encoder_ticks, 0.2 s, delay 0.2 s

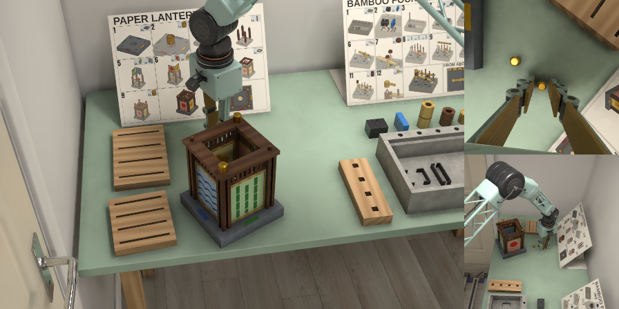R joints 46 53 88 0 38 -72, 632 -632 26, 0 0 -100, 43 -90 0, 32. Torso joints 147. Base. Camera 774 563 1019, -11 -74 -66, -99 16 -1
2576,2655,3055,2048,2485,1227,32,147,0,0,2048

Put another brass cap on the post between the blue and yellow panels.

2576,2653,3055,2048,2487,1227,1,147,0,0,2048
